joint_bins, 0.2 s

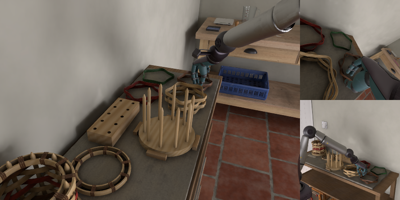R joints 4 30 -36 98 22 22 -2, 528 -298 57, 0 1 -100, 69 -72 -1, 17, tips 15 31 124, 24 63 126, 6 63 125, -10 40 66, -21 39 59. Torso joints 580. Base. Camera 390 637 525, 31 -80 -52, -93 -36 1

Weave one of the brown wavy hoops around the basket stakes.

131 130 131 129 130 124 126 21 128 130 128 128 125 128 128 125 128 128 128 128 128 128 128 128 128 128 128
